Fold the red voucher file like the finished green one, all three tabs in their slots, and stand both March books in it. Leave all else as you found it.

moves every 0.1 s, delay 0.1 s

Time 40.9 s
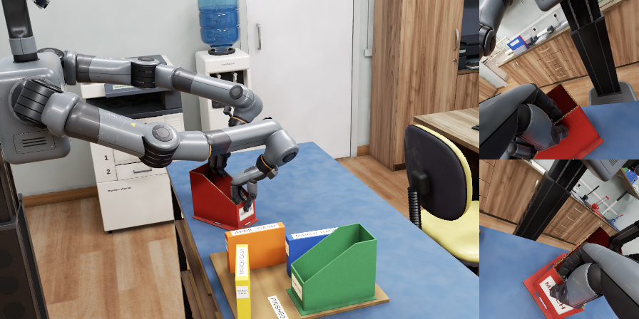C521 R492671602494600504406493533000t518541623i524557625m506550624r487546619e445606560 L476651631493600504569502572000t518459623i524445625m506446624r487448621e422584672

R502510503499494500500 L505513501499494499500e498500514
R502509504499495500500 L504513502499494499500
R501509503500497500500
hold
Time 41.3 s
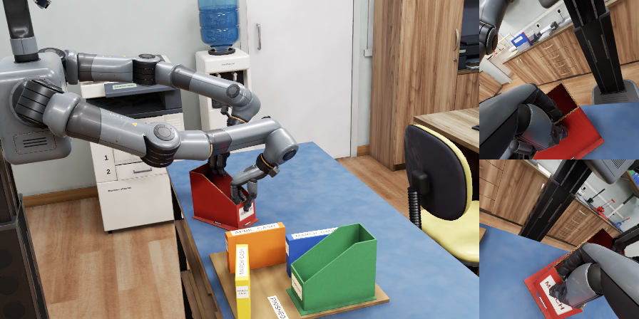C521 R492671602495600502404494527000t519541623i524558625m506550623r487546619e445605561 L476651631495600503565501576000t517459623i524446625m506446624r487447621e421582679

R502512502501499502500 L507513500501498501500
R503514502502499503500 L508514499502498502500
R504516501502499503500 L510515498502499503500
R504518501502499503500 L511515497502499503500
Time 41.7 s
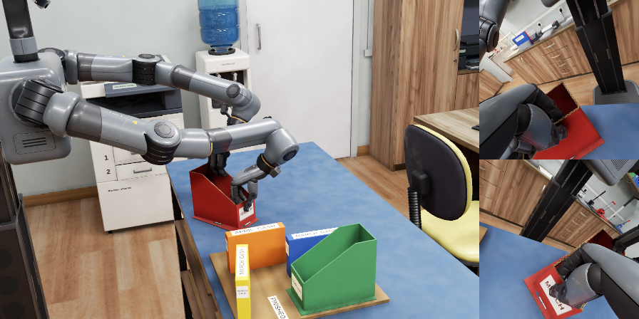C521 R493671602493600503404493525000t520541623i524558625m506550623r487546619e445604564 L476651631494600504564501576000t517459623i524446625m506446624r487446621e421583677

R503519501502500504500 L512516496502498503500m500510496r500505498
R503519500e498489530 L513516496502498503500
R502519500e498496517 L512516495
Re497504506
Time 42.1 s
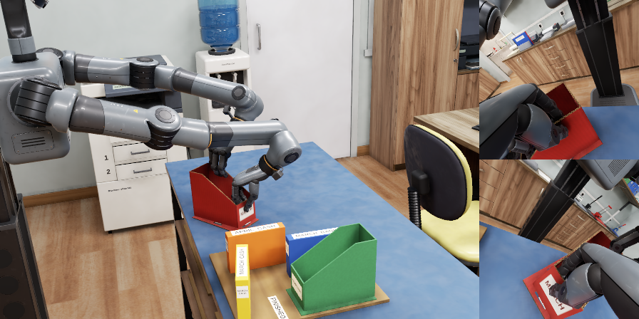C521 R493671602490599506404489525000t520542623i524558625m506550623r487546619e446598575 L476651631489599506565502576000t518459623i524446625m506446624r487446621e422584668

hold
R501519500e497504506
Re497503507 L509515495500499500500
hold
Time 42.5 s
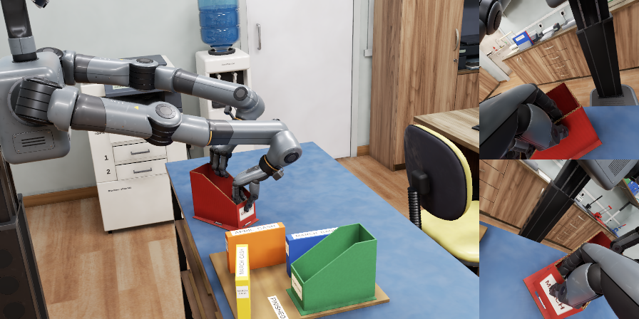C521 R493671602490599506404489525000t520542623i524558625m506550623r487546619e446597577 L477651631489599507564502577000t519459623i524446625m506446624r487446621e422584666

hold
R502515501501501501500e501520470 L508512497
R502510500500502500500e500525452 L505509498499500499500
R501504500499503498500e498520455 L502506499498501498500
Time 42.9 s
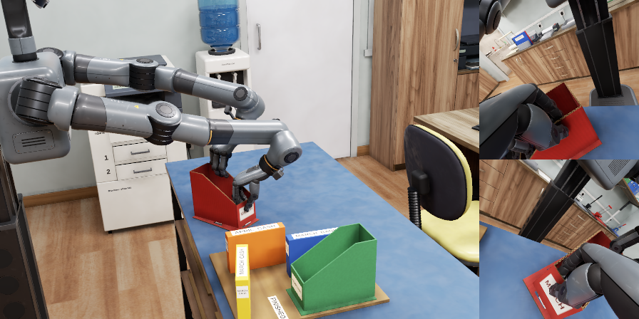C521 R493671602490599505404489525000t520542623i525558625m506550623r487546619e446599573 L477651631489599507565502576000t519459623i524446625m506446624r487446621e422584667

R499500500497505497500e497511464 L498504501496502496500
R497497501496507496500 L496503503495504494500
R496495501496509495500 L494502503494505493500
R495496500497509494500 L495503503494505494500
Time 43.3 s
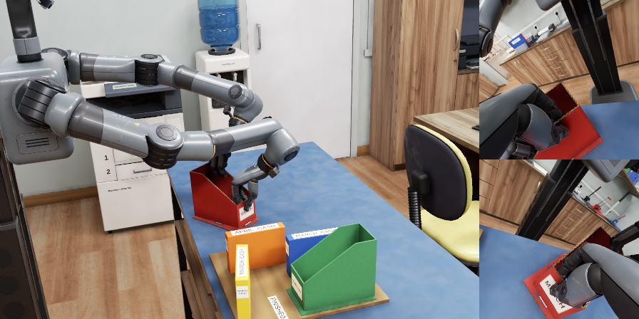C521 R493670602495600502406494532000t519543623i525559626m506552624r487546619e445605556 L476651631495600504569501573000t518459623i524445625m506447624r487448621e421582679

R495498500497508494500 L497504501495504494500
R497501499497507495500 L499504500496504494500
R499502499497506496500 L500504500496504495500
hold
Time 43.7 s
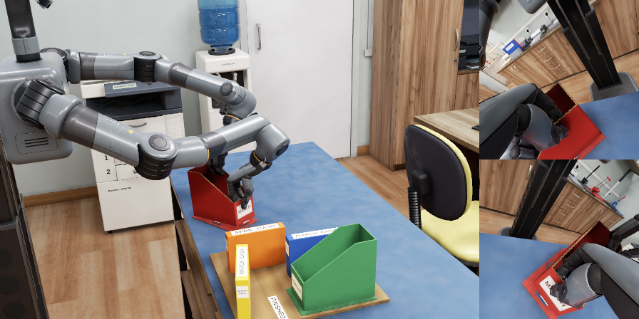C521 R491669602503600497410504544000t519542623i524558625m506552624r487547619e443607547 L475650632504600497574499568000t518459623i524445625m506447625r487449621e419581686

R500501500499501499500
R500501500 L501505499499500499500
Lt504472485r500501500
hold
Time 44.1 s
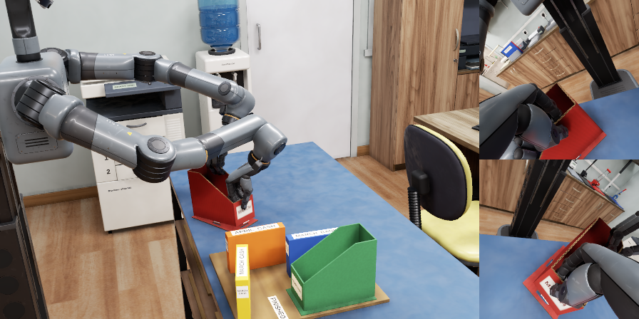C521 R491669601505600495412507546000t519542623i524558625m506552624r487547619e442608545 L475650632506600495575499566000t518459623i524445625m506447624r487449620e418581687

R500502500500497500500
R500502499501494501500t504530485i498481492m500490495 L502505500500499500500
R500502499501493501500 L502505499
R500503499500493501500 L502505499500499500500
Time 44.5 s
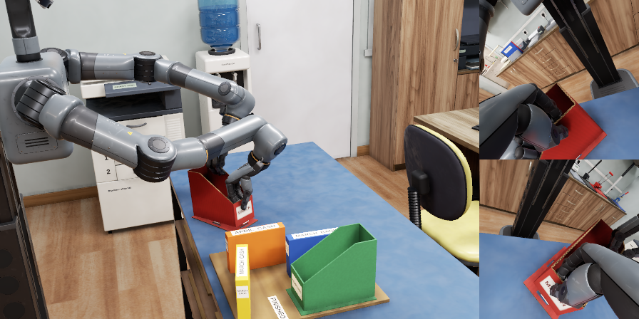C521 R491669601505600496410506543000t519542623i524558625m506552624r487547619e443608546 L475650631505600495575499566000t518459622i524445625m506447624r487449621e419582687

R500503499500493500500 L502505499500499501500
R500502499500493500500 L502505499
Le500498498
hold
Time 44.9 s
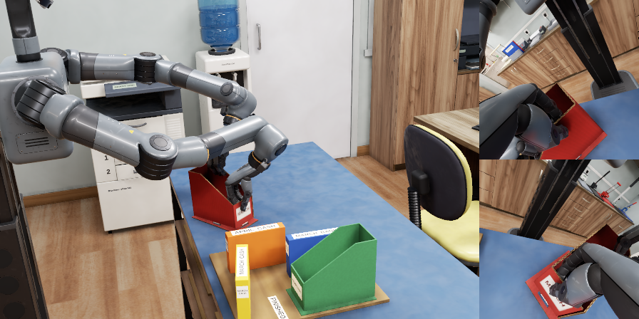C521 R491670601504600497406505533000t520542623i524558626m506552624r487547619e443607548 L475650631504600496574500567000t518459622i524445625m506447624r487449621e419582685

R501501500
hold
hold
R501502500501500501500 L502505499501499500500
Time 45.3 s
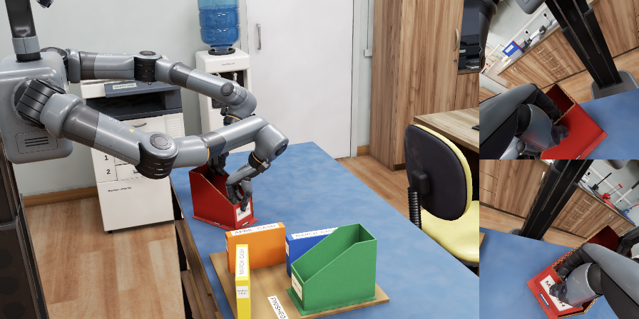C521 R491670601504600497405505532000t520542623i524558626m506552624r487547619e443607548 L475650631504600496574500567000t518459622i524445625m506447624r487449621e419581685

R501503499 L503505499501499501500
R502504499502499501500 L503505498501500501500
R502505499502499502500 L503505497501500501500
R502504500501500502500 L503505498501500501500
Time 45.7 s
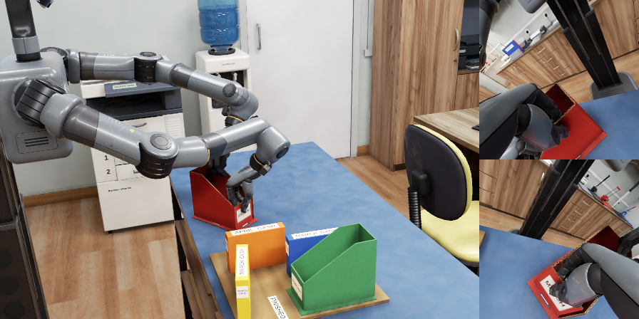C521 R491671601502600500405502532000t520542623i524558626m506552624r487547619e443607549 L476651630502600498574500567000t518459622i524445625m506447624r487449621e420581682

R502504500501500501500 L503505498501500501500
R502504500502500501500 L504505498501500501500
R502504499 L504505498501500501500
R501504499501500501500
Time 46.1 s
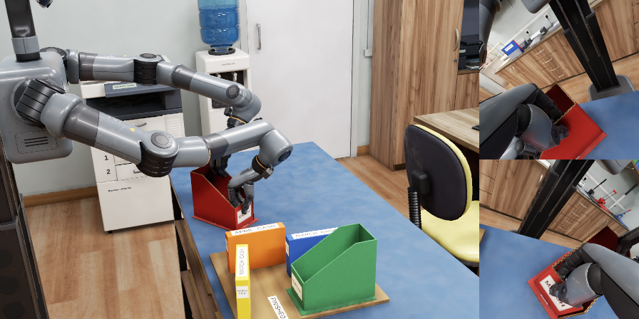C521 R491672600500600502405499533000t520542623i524558626m506552624r487547619e444607551 L477651630499600500574500567000t519459622i524445625m506447624r487449621e421582678

R501504500 L503505498
hold
R501504500
R502501500 L502501500500500500500
hold
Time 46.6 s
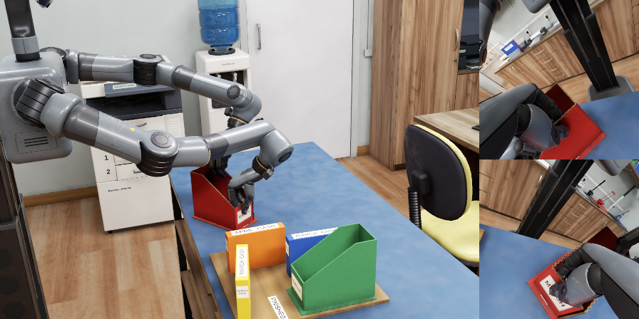C521 R491672600499600502405498533000t520542623i524558626m506552624r487547619e444607551 L477651630499600501574500567000t519459622i524445625m506447624r487449621e421582676

Rm500489494
hold
hold
R500500500 L500500500500500500500
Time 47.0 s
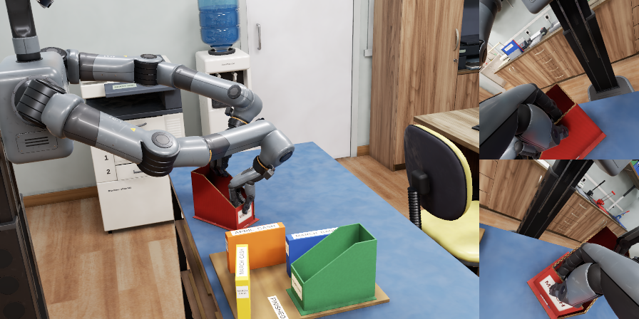C521 R492672601499600502405498533000t520542623i524558626m506552624r487547619e444607551 L477651630498600501574501567000t519459622i524445625m506447624r487449621e421582676

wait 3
Rt502523489i499485494m500492495 Lt503478490i499516493m500507496
Rt501508497i500495498m500497498 Lt501492497i500505498m500502499
Rt500499500i500501500m500501500r500501500 Lt500501500i500499500m500499500r500499500
Rt500499500i500501500m500501500r500502500 Lt500501500i500499500m500499500r500498500
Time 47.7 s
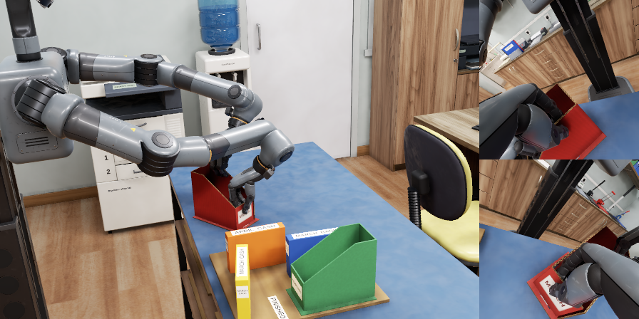C521 R492672601499600502405498533000t520542623i525558626m506552624r487547619e444607551 L477651630498600501574501567000t519460623i524445625m506447625r487449621e421582676

Rt500499500i500501500m500502500r500503500 Lt500501500i500498500m500498500r500497500
Rt500498500i500502500m500502500r500503500 Lt500502500i500498500m500498500r500497500
Rt499494500i500505500m500507500r499508501 Lt500506500i501494500m500493500r499493500
Rt498490500i501507499m500508500r499509501 Lt499507500r499491500
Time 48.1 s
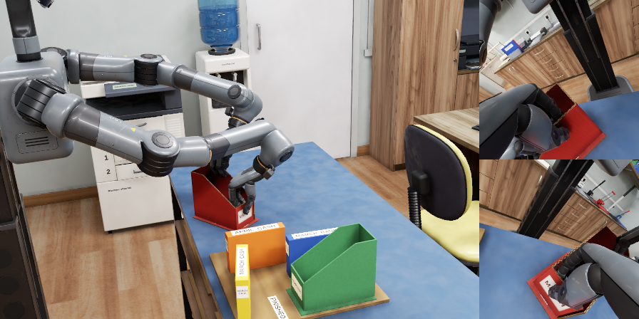C521 R492672601499600502405498532003t520539624i525561626m506555624r487550619e444607551 L477651630498600501574501567003t519463623i524442625m506444625r487446621e421582677

Rt498493500i500503499r499510501 Lt498505501m500495500
Rt498496500i500499499r499507501
R500497500500501500500t498497500i500499500m500503500r499506501 L500497500
R500483500500505500500t499498500 L501484499499499499500
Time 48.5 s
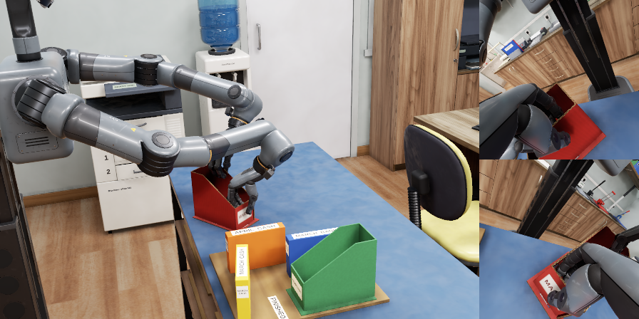C521 R492672601499600502405498533016t518531624i525565625m506562624r486561621e444607551 L477651630498600501574501567015t517469624i525437625m506438625r486438621e421582677

R499467499500510500500 L501469499t500501500i500499500m500498500r500498500
R498458498500513500500r500501500 L498464504499494500500t500507500i501494500m500493500r499493500
R498457495499515500500t500497500i500502500m500503500r500503500 L495468511499488500500t500513500i501488500m500487500r499489500e493483532
R499461488499519501500t500492500i501508500m500508500r499509500 L493475521498480501500t500516500i502484500m500484500r499485500e486483545
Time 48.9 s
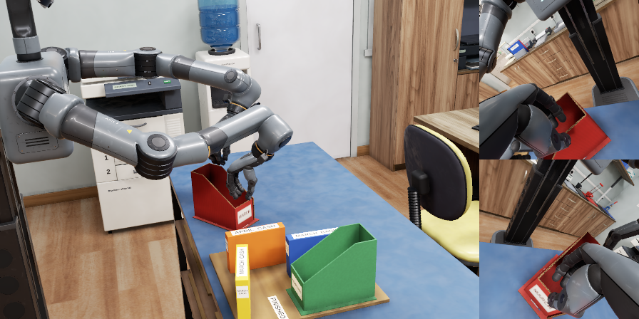C521 R492658600500600502412499547019t517529624i525565625m506565624r486564621e443605544 L477638631499600500570501572023t517473624i525434625m506434625r486433621e420577682

R499466479499523502500t500487500i501513500m500513500r499511500 L491483528497473502500t500512500m500488500r499488500e478487553
R499471468499528503500t500487500i501512500m500512500r499512500 L490489533496468502500
R499475460499533503500m500508500r499508500 L488494535495466501500
R499479454498535503500 L486495536495464501500e455488553
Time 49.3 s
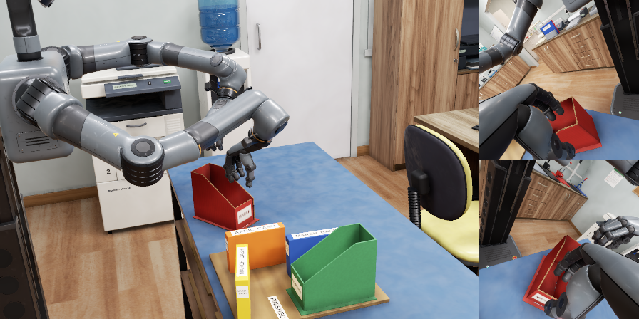C521 R492643589498600500436498576045t517516624i526578625m506578624r485577621e439602528 L473632643499600494535506594051t517486624i527420625m506419625r484419621e411571704

R499480451498536503500e469487451 L485494537495462501500e451483548
R499484451499536503500 L485494538495461501500e445481541
R499487452499536504500 L486495539495461500500
R498492452500536504500 L486496539496461499500
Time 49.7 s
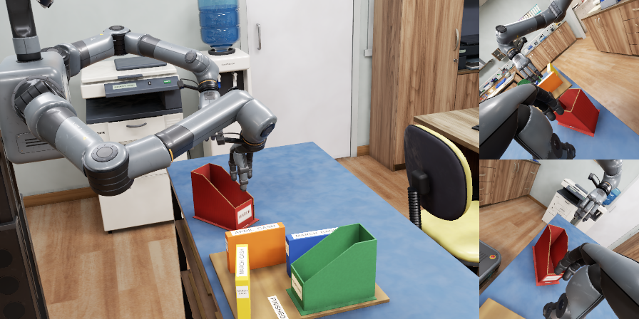C521 R492635568493600500485499599050t517514624i527579625m506580624r484580621e426598507 L467629659504599487478513597051t517487624i527419625m506419625r484419621e389564725

R499496453501535504500 L486495537497462498500
R499499460501529503500 L488495530497468497500
R499500468500523502500 L491496523497475498500
R500501471500521502500 L493497522498477499500e470486502
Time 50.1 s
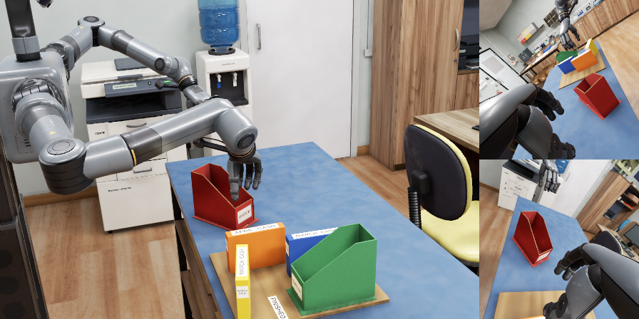C521 R491633549490599506533498595050t517514624i527579625m506580624r484580621e410590493 L461627674514598487433519572051t517487624i527419625m506419625r484419621e365556733

R501501473501520502500 L494497521498478499500
R500501473501520502500e480483491 L493496518498480498500
R499501473501520502500 L492498517499481498500
R498501473501520502500 L492497518499480498500e473513504
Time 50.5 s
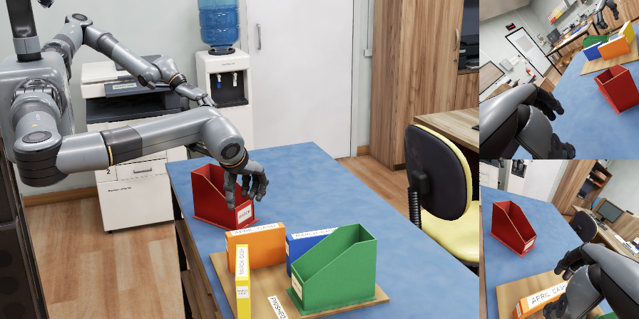C521 R491634537489599510560499580050t517514624i527579625m506580624r484580621e400583488 L458626683520597489415523547051t517487624i527419625m506419625r484419621e353554734

R499503468501524502500 L491497523499475497500e472512502
R499504462502528502500 L490496528500470497500e474505499
R498505457502530501500 L489495531500467496500
R498506453502533501500 L488494534500463495500
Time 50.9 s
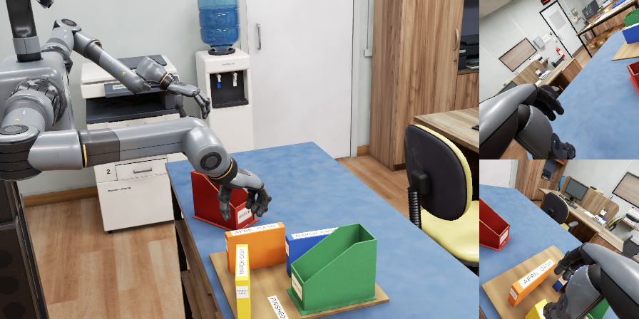C521 R491635523491598517586499551050t517514624i527579625m506580624r484580621e390578485 L454625694527596498404527510051t517487624i527419625m506419625r484419621e341558734

R498510456503532502500 L488494535501461495500
R499515462502528502500 L489495536501461496500
R500523472501521501500 L492496528501470497500
R500531483501513500500 L497499514501485498500
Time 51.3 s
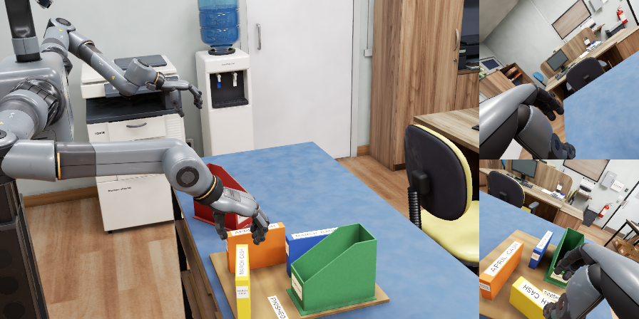C521 R491639505498597523600500509050t517514624i527579625m506580624r484580621e380579483 L448622709531594515416534458051t517487624i527419625m506419625r484419621e337556733

R499528492500506500500e501501500
R500514498500502500500
hold
hold
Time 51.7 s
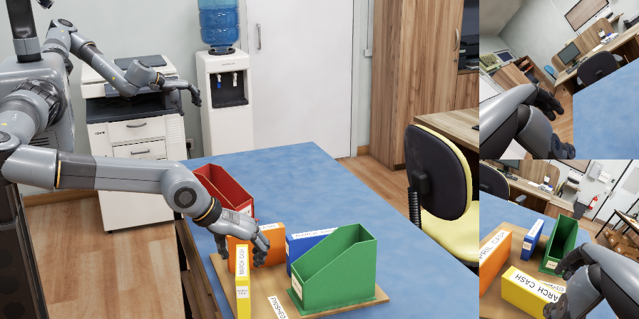C521 R491649502500597524600500501050t517514624i527579625m506580624r484580621e379580483 L448622712530594518420535452051t517487624i527419625m506419625r484419621e338557733

hold
R499510499500501500500t500501500i500499500m500499500r500499500 L500500500
R499521499500502500500
R500524499
